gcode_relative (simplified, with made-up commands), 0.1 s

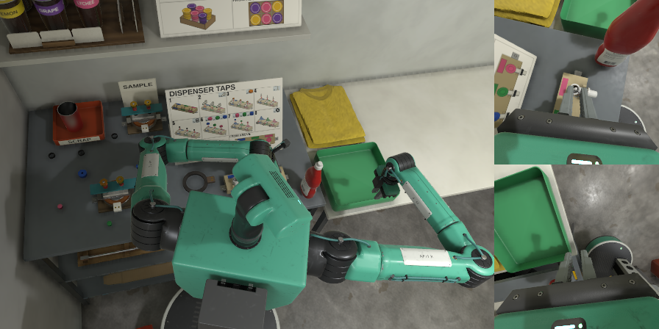R 452 -479 167, -1 1 -100, -95 -30 0, 17. L 519 -100 116, 30 -42 -86, -89 -45 -9, 13. Base. Camera -324 30 1453, 53 -1 -85, 15 -98 10

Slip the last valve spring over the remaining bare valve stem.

T2 G91 G1 X0.8 Y-1.4 Z-0.6 A0.0 B0.0 C0.0 S10.2
